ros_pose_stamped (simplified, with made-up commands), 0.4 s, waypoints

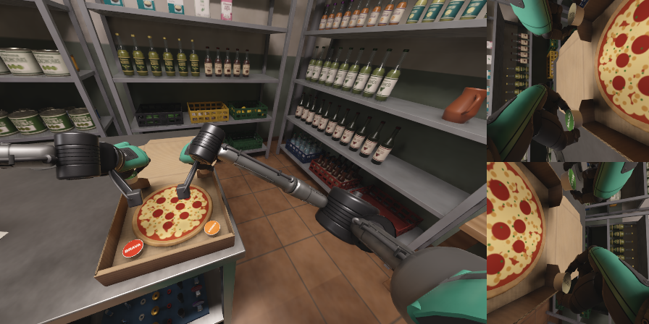R 601 -72 932, 42 -44 -79, 71 71 -1, 19, tips 15 22 124, 15 68 125, 7 45 63, -10 42 56, -22 42 51. L 607 135 938, 44 44 -78, -72 70 -1, 19, tips 16 -23 124, 15 -69 126, 6 -45 63, -10 -43 56, -22 -41 51. Base. Head -20 25. Camera 171 -32 1256, 76 -31 -58, -34 -94 6
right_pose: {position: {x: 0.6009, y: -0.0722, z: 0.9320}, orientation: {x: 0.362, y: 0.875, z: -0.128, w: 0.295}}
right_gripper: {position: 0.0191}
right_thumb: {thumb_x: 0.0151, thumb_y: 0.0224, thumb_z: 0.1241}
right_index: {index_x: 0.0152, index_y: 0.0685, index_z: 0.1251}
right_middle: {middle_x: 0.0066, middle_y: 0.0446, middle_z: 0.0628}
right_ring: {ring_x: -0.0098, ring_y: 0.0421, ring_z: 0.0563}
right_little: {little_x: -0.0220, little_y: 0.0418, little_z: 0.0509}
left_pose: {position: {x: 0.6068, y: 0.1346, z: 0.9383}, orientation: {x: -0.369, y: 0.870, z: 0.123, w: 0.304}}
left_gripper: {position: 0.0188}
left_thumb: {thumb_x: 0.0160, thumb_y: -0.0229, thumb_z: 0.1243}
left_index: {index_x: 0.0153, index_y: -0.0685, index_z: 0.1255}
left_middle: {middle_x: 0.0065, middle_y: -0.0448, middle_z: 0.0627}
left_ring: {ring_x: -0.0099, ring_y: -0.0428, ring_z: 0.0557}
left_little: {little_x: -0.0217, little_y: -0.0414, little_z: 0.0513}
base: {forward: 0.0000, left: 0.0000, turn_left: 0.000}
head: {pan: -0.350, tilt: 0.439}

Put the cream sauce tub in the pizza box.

right_pose: {position: {x: 0.6004, y: -0.0718, z: 0.9024}, orientation: {x: 0.363, y: 0.875, z: -0.129, w: 0.293}}
right_gripper: {position: 0.0037}
right_thumb: {thumb_x: 0.0160, thumb_y: 0.0352, thumb_z: 0.1214}
right_index: {index_x: 0.0164, index_y: 0.0568, index_z: 0.1222}
right_ring: {ring_x: -0.0099, ring_y: 0.0423, ring_z: 0.0562}
right_little: {little_x: -0.0214, little_y: 0.0409, little_z: 0.0514}
left_pose: {position: {x: 0.6074, y: 0.1315, z: 0.9055}, orientation: {x: -0.369, y: 0.870, z: 0.123, w: 0.304}}
left_gripper: {position: 0.0033}
left_thumb: {thumb_x: 0.0170, thumb_y: -0.0358, thumb_z: 0.1220}
left_index: {index_x: 0.0167, index_y: -0.0558, index_z: 0.1222}
left_middle: {middle_x: 0.0065, middle_y: -0.0448, middle_z: 0.0626}
left_ring: {ring_x: -0.0100, ring_y: -0.0430, ring_z: 0.0553}
left_little: {little_x: -0.0214, little_y: -0.0414, little_z: 0.0514}
base: {forward: 0.0000, left: -0.0002, turn_left: 0.000}
